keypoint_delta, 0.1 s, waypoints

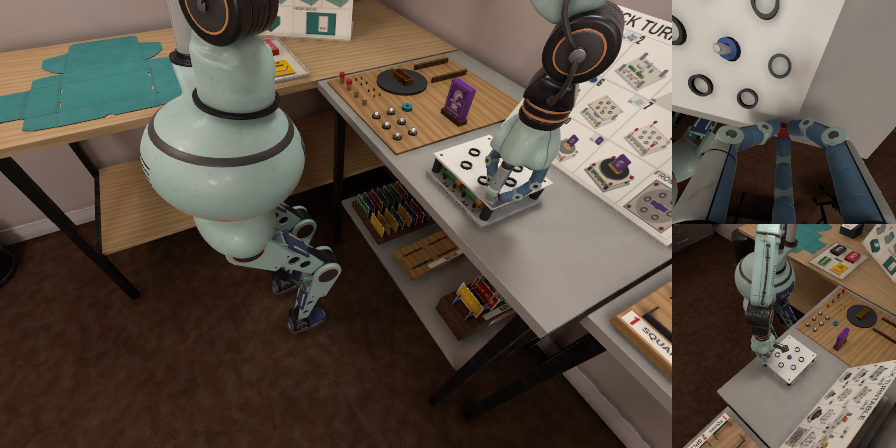R 293 402 407, 0 100 0, 23 0 -97, 9, tips 0 -13 146, 10 6 145, -11 6 146. Base. Camera 1278, 1 77 64, 100 -2 0

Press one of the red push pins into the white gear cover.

R500509500502500491497500509t500518490i479487485m520485485 B500500500
